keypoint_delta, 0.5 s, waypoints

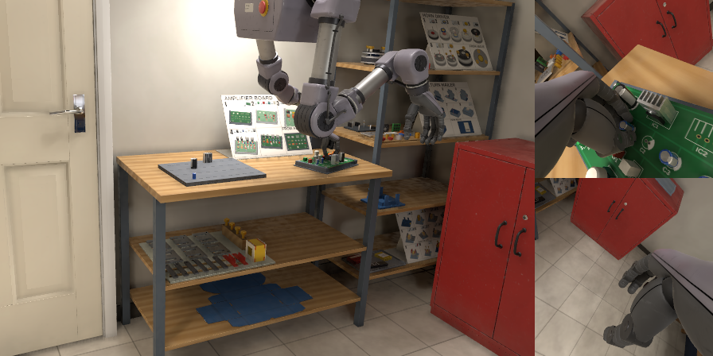R 453 281 1518, -15 98 -15, 85 21 49, 60, tips 15 9 125, 24 84 126, 5 84 125, -14 85 122, -36 84 110. L 304 523 2242, 5 100 2, -94 5 -34, 10, tips 15 -34 124, 22 -60 125, 5 -57 124, -12 -43 56, -28 -40 51. Base. Camera 564, 2 27 96, 100 -6 0

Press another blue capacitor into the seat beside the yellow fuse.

R500500501496499497504501502t500500500i500500500m500499500r500501500l500500500 L501492500496500499504499502t500501500i500500500m500493502r500500500l500500500 B500500500
